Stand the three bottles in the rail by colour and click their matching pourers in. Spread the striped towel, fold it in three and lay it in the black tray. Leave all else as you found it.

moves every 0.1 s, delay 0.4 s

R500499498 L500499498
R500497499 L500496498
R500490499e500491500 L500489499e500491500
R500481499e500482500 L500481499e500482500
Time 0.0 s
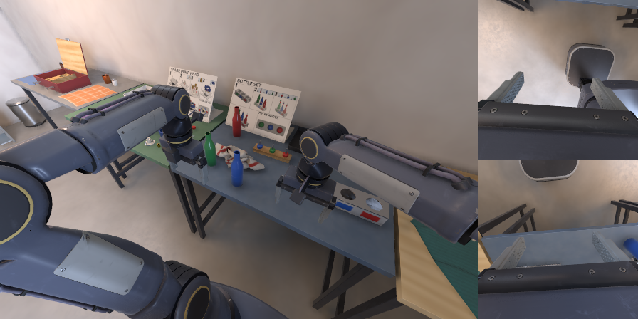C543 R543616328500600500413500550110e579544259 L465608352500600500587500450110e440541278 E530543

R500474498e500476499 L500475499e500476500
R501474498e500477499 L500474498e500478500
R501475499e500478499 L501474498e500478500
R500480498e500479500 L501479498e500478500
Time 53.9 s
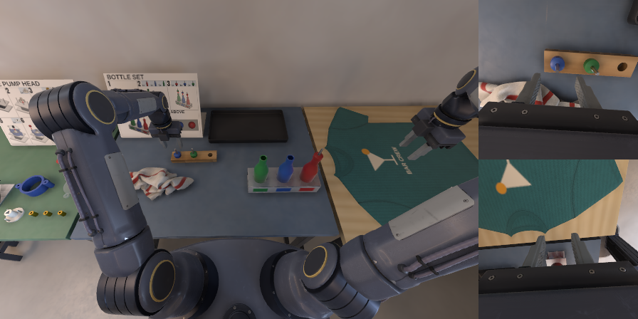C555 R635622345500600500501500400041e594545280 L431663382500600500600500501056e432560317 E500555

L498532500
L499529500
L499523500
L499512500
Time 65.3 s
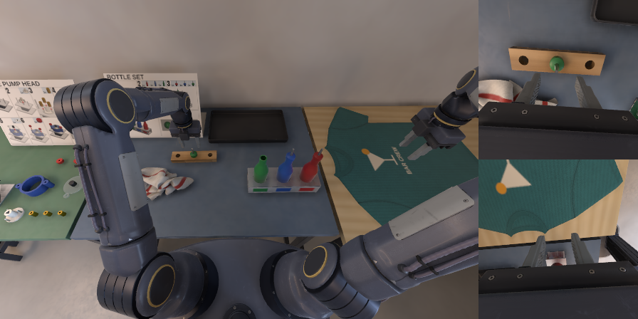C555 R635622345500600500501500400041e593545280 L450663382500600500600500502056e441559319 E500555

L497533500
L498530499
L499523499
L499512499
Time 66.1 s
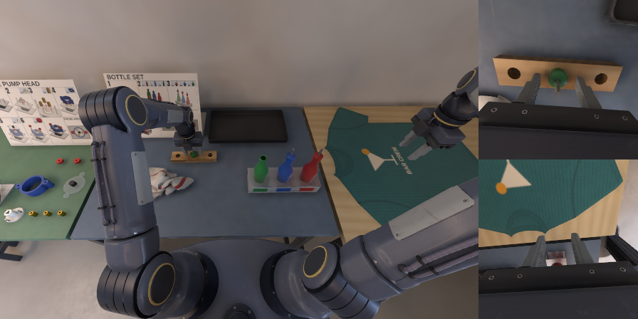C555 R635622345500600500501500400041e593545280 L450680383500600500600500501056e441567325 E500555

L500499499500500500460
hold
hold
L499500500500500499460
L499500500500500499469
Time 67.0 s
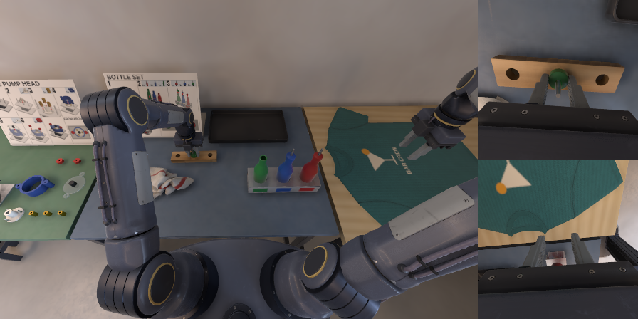C555 R635622345500600500501500400041e593545280 L450680383499600500600501502031e441568326 E500555

hold
L499484499
L500468499
L503452498
L508448494
L519450490
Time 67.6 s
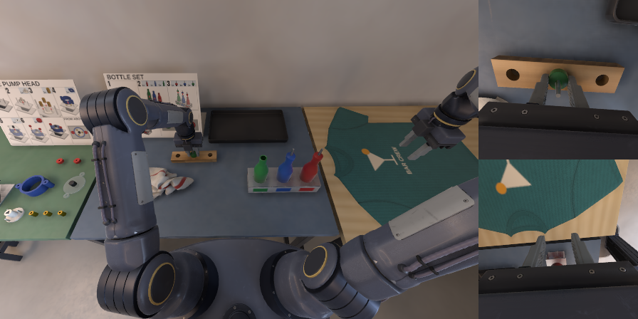C555 R635622345500600500501500400041e593545280 L450680383500600499600500502030e441568326 E500555

L530455485
L537462482
L542465480
L543467479500500500500
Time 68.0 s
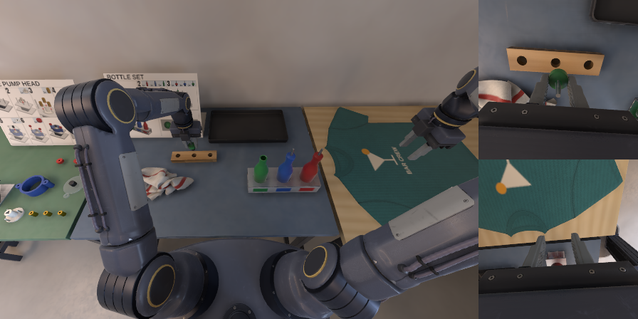C555 R635622345500600500501500400041e593545280 L452660382500600500600500502030e441559319 E500555

L544467479
L544468479
L543471479
L545474478
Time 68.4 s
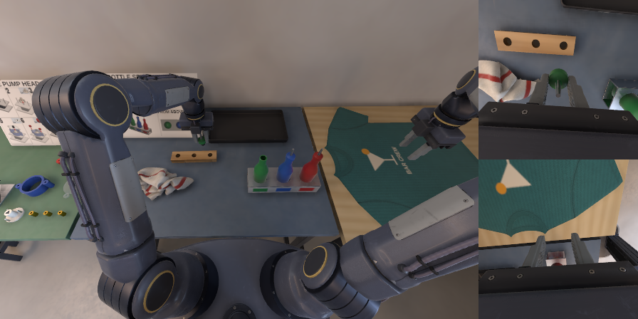C555 R635622345500600500501500400041e593545280 L468645375500600500600500502030e446550310 E500555

L547480477
L549487476
L551492475
L551498475
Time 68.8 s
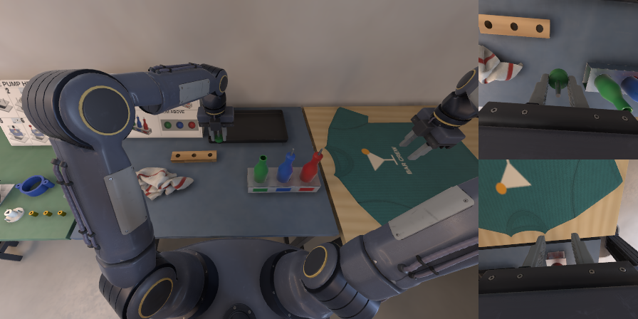C555 R634622345500600500501500400041e593545280 L486632367500600500600500502030e452545303 E500555

L550501475
L543502478
L532501484
L518500491
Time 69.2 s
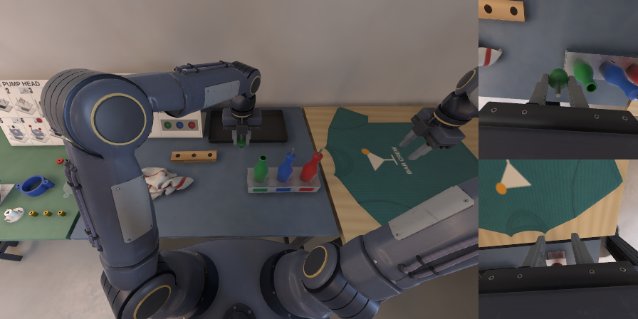C555 R634622345500600500501500400041e593545281 L504628359500600500600500502030e460543299 E500555

L505500496
hold
hold
hold
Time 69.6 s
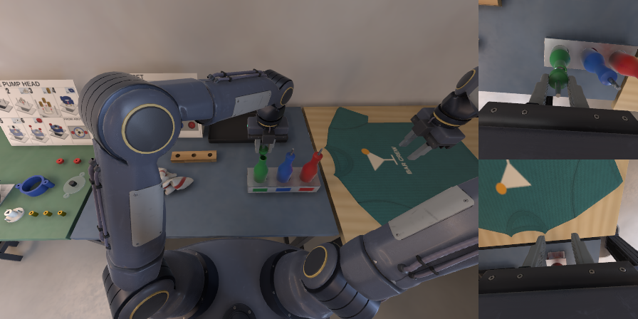C555 R634622345500600500501500400041e593545281 L523628350500600500600500502030e469544298 E500555

hold
L498506499
L498512499
L497516499
L498515499
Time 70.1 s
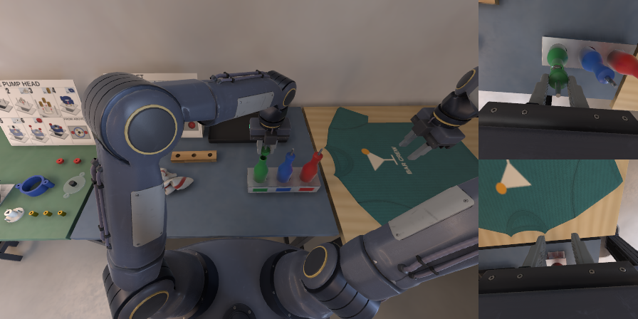C555 R634622345500600500501500400041e593545280 L524629349500600500600500502030e470544298 E500555

L498515499
L499513499
L499512499
L499513499
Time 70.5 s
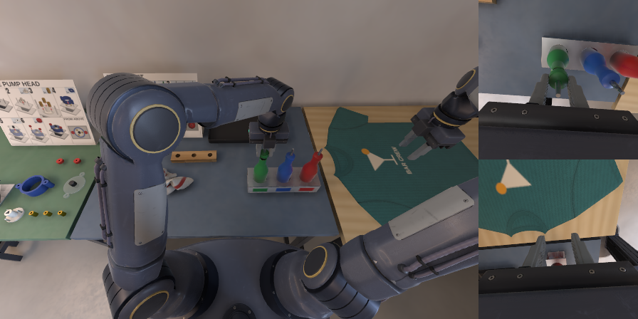C555 R634622345500600500501500400041e593545280 L524634349500600500600500502030e470545299 E500555

L499513499
hold
L498507498
L498501498
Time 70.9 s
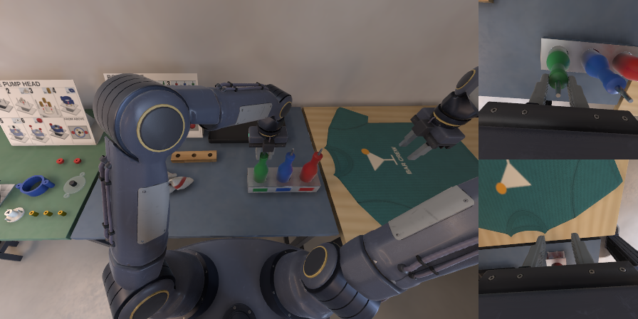C555 R634622345500600500501500400041e593545281 L524637350500600500600500502030e472546301 E500555

L498496498
L498491498
L499491498
hold
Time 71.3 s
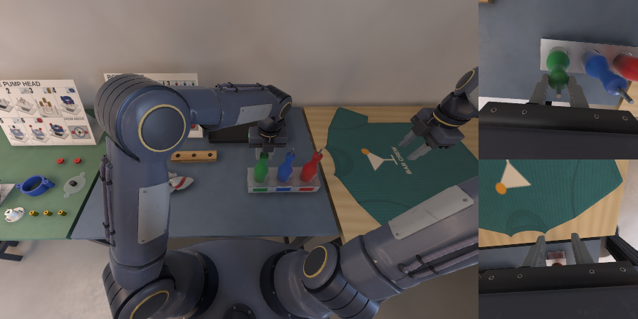C555 R634622345500600500501500400041e593546281 L524638350500600501600500502030e472546301 E500555

hold
hold
L499501499
L499503499500500500522
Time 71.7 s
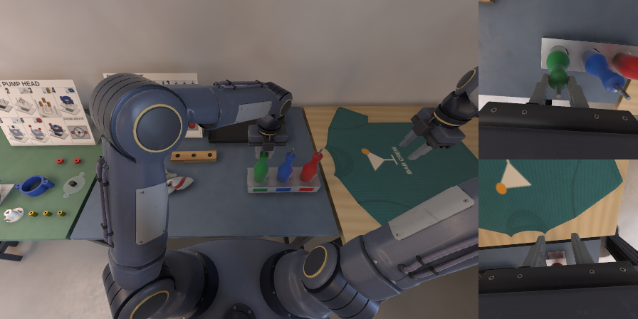C555 R634622345500600500501500400041e593545280 L524636349500600500600500502030e471546300 E500555

L499503499
hold
hold
hold
hold
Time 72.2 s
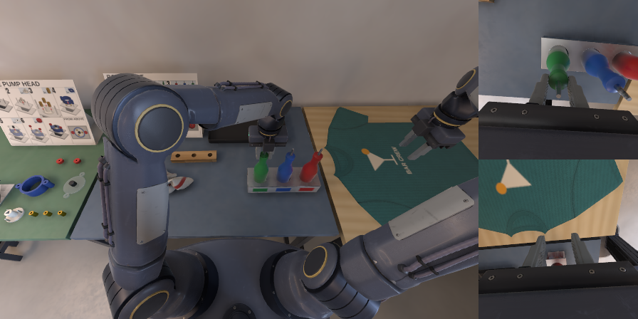C555 R634622345500600500501500400041e593545280 L524636349500600500600500501030e471546300 E500555

hold
hold
hold
hold
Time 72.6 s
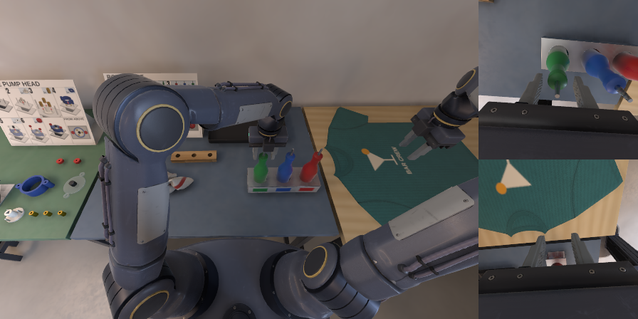C555 R634622345500600500501500400041e593545280 L524637349500600500600500502050e471546300 E500555

L498500499
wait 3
L499484499
L498468498500501500490
L494458498500503500500
L487459497500507500500
L478472497500512500500
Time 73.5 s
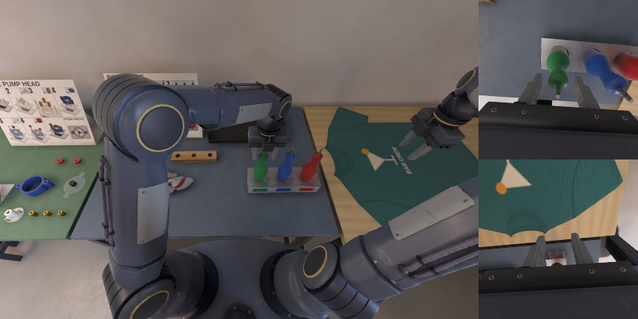C555 R634622345500600500501500400041e593545280 L523637349500600500600500502052e471546300 E500555

L470488496500517500500
L466498495500520500500
L465499495500520500500
L465499495500520500500
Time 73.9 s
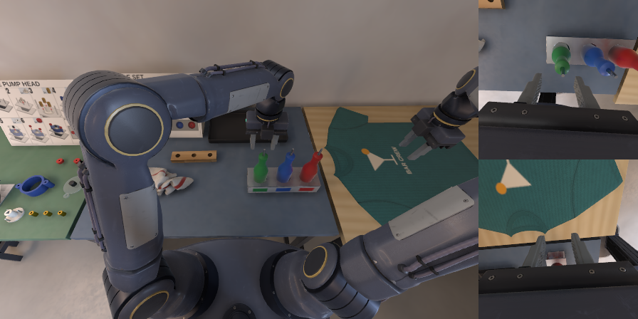C555 R634622345500600500501500400041e593545280 L521622349500600500600500497052e467543296 E500555

L465499496500520500500
L465498496500520500500
L466498495500520501500
L466498495500520501500
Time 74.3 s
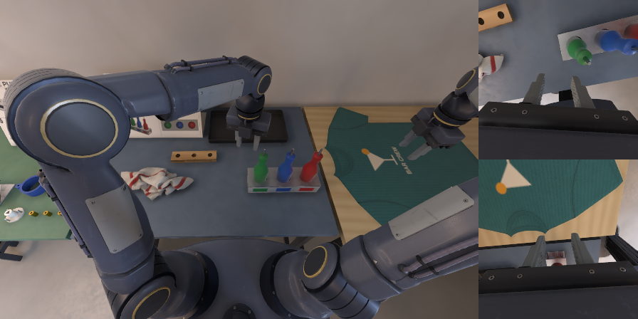C555 R634622345500600500501500400041e593545281 L509619348500600500596500471042e456540293 E500555

L466499495500520500500
L466499495500520500500
L466498495500519500500
L466498496500520500500
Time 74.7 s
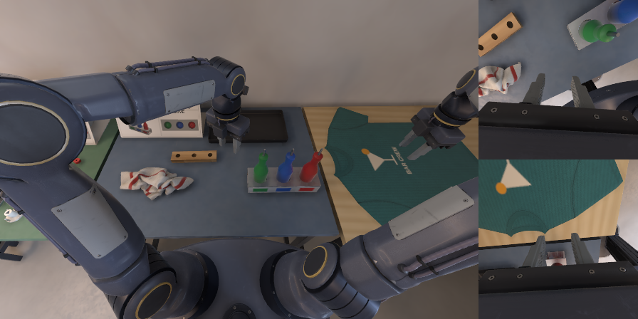C555 R634622345500600500501500400041e593545281 L493619346500600500581500442042e446538289 E500555

L465499496500520500500
L466499495500520500500
L466498495500520501500
L465498495500520501500
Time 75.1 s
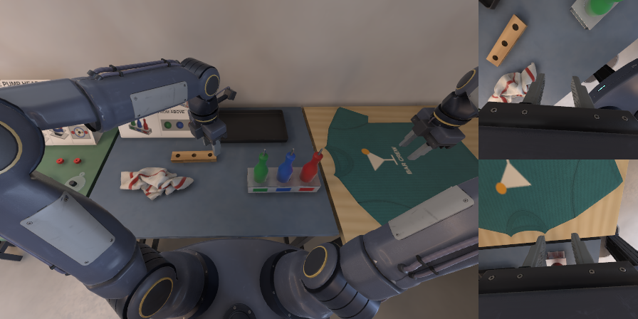C555 R635622345500600500501500400041e593546281 L480618344500600500562500422042e437537283 E500555

L466499495500520500500
L466499495500519500500
L466498496500519500500
L472498496500517500500
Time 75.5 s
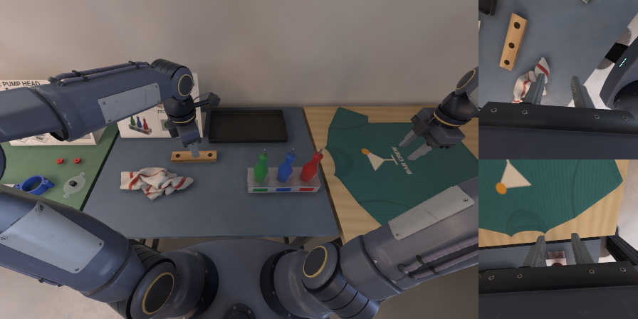C555 R635622345500600500501500400041e593546281 L466618343500600500537500407042e431537277 E500555

L478499496500513500500
L488500497500507501500
hold
L499499499
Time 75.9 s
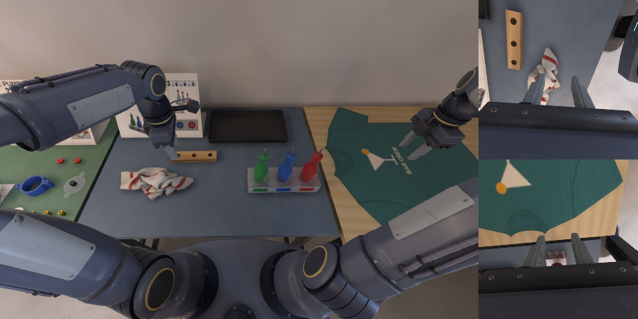C555 R635622345500600500501500400041e594546281 L452618341500600500511500401042e427537271 E500555

L499499499500500500500
hold
hold
B500505500
